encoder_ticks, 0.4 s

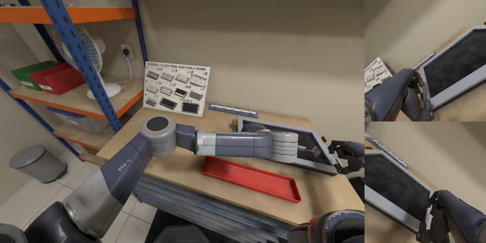R joints 102 47 -39 101 59 -86 -17, 338 -583 92, 21 -7 -98, 92 -31 22, 24, tips 16 19 106, 17 72 107, 6 44 74, -10 40 66, -21 39 60. L joints -36 89 -87 60 38 -81 81, 431 -312 93, 21 -7 -97, -92 31 -23, 23, tips 16 -20 106, 17 -72 107, 6 -43 74, -10 -40 66, -21 -40 59. Torso joints 494. Base. Camera 116 -6 514, 73 -2 -68, -3 -100 0
3211,2587,1599,3199,2714,1065,1850,24,16,19,106,17,72,107,6,44,74,-10,40,66,-21,39,60,1641,3059,1055,2732,2485,1121,2965,23,16,-20,106,17,-72,107,6,-43,74,-10,-40,66,-21,-40,59,494,0,0,2048

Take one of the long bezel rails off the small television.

3188,2551,1643,3196,2686,1048,1813,17,17,22,106,17,70,107,6,44,75,-10,40,67,-21,39,60,1634,3047,1048,2727,2477,1133,2972,17,17,-22,106,17,-70,107,6,-44,75,-10,-40,66,-21,-39,59,495,0,0,2048
